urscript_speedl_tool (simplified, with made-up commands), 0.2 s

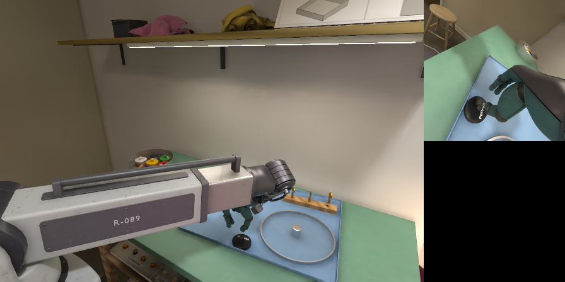R 61 524 603, 0 100 1, -81 -1 58, 28, tips 15 26 121, 24 69 123, 6 69 123, -9 31 78, -18 32 70. Base. Camera 586, -1 38 93, 100 3 0

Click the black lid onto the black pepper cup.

speedl(in_tool([0.020, -0.082, 0.023, 0.00, 0.00, 0.00]), a=5)
rq_move(178)
set_thumb([0.000, 0.000, 0.000])
set_index([0.000, 0.000, 0.000])
set_middle([0.000, 0.000, 0.000])
set_ring([0.000, 0.000, 0.000])
set_little([0.000, 0.000, 0.000])
set_base([0.000, 0.000, 0.00])
